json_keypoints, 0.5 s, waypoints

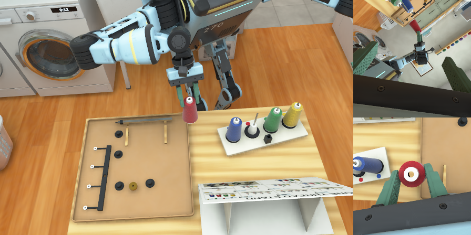R 426 -329 228, 49 -11 -86, -21 -98 1, 41. L 616 183 318, -27 -89 -38, 50 -46 73, 110. Base. Camera 954 -587 1008, -52 20 -83, 44 89 -6
{"right": {"points": [367.0, -315.5, 331.5, 432.2, -299.2, 227.5, 419.4, -359.2, 228.2]}, "left": {"points": [648.5, 289.7, 363.4, 648.5, 153.3, 366.0, 583.8, 213.4, 270.6]}, "base": [0.0, 0.0, 0.000]}

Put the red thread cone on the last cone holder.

{"right": {"points": [425.2, -128.5, 378.2, 489.8, -117.7, 274.5, 479.0, -168.1, 275.3]}, "left": {"points": [648.4, 290.0, 362.0, 648.4, 153.6, 364.7, 583.6, 213.7, 269.3]}, "base": [-0.1, 0.2, 0.000]}
